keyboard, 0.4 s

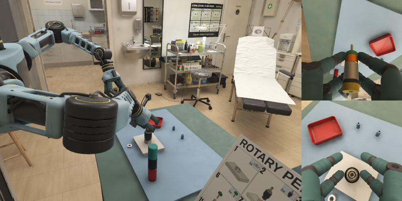R 3 434 704, 40 76 51, 79 0 -62, 30, tips 19 -23 131, 19 23 131, -19 23 131, -19 -22 131. L -160 374 872, 34 86 -37, 75 0 66, 16, tips 19 16 130, 19 -16 131, -19 -6 130, -19 6 130. Base. Camera 1407, 1 41 91, 100 -2 0

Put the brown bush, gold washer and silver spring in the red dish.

R> x8 thumb 0 3 0 index 0 -4 0 middle 0 -3 0 ring 0 3 0 L> x15
